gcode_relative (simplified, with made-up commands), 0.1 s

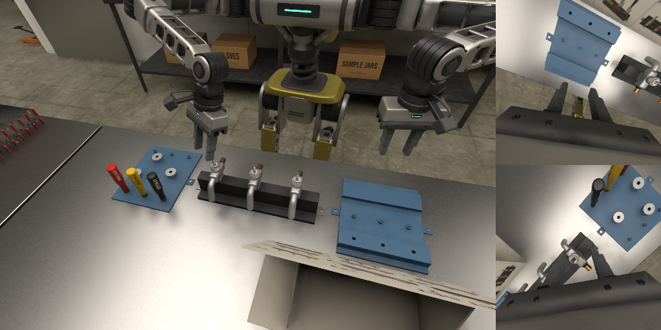R 498 -117 1024, 27 -14 -95, -47 -88 0, 46. L 378 313 1057, 0 0 -100, 29 -96 0, 40. Base. Camera 896 223 1498, -60 -33 -73, -40 91 -8

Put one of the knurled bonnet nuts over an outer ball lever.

T1 G91 G1 X-0.6 Y-22.7 Z3.0 A1.3 B2.6 C0.0 S45.9
